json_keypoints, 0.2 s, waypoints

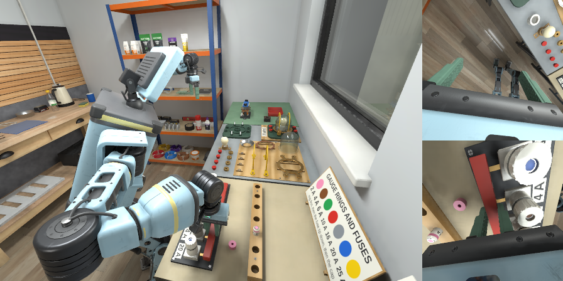R 278 -475 893, 4 5 -100, -82 58 0, 20. L 479 282 1157, 0 0 -100, 0 -100 0, 110. Base. Camera 147 -876 1461, 30 83 -47, 93 -37 -6
{"right": {"points": [273.8, -481.0, 1013.2, 294.9, -486.6, 893.5, 261.9, -463.2, 893.4]}, "left": {"points": [478.6, 282.1, 1276.9, 478.7, 217.0, 1156.9, 478.5, 347.0, 1156.8]}, "base": [0.0, 0.0, 0.000]}

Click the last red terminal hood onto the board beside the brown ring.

{"right": {"points": [276.0, -476.5, 1005.2, 288.1, -477.2, 885.4, 271.6, -465.2, 885.4]}, "left": {"points": [478.6, 282.1, 1276.8, 478.7, 217.0, 1156.8, 478.4, 347.0, 1156.7]}, "base": [0.6, 0.1, 0.000]}
